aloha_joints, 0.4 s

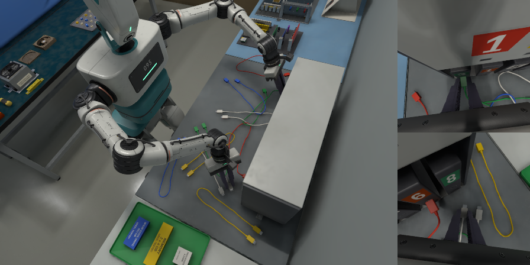R joints 101 24 -122 86 81 -67 105, 571 -196 16, 26 -22 -94, -64 -77 0, 16. L joints 87 53 -95 85 74 -62 37, 623 330 61, 42 0 -91, 0 -100 0, 16. Torso joints 321. Base. Camera 712 -481 968, -34 41 -85, 88 46 -13
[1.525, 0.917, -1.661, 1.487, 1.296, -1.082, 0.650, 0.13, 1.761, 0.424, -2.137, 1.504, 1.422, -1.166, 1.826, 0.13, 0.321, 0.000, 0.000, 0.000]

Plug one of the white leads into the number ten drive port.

[1.519, 0.924, -1.659, 1.497, 1.276, -1.065, 0.662, 0.00, 1.762, 0.423, -2.136, 1.503, 1.423, -1.167, 1.824, 0.00, 0.321, 0.000, 0.000, 0.000]
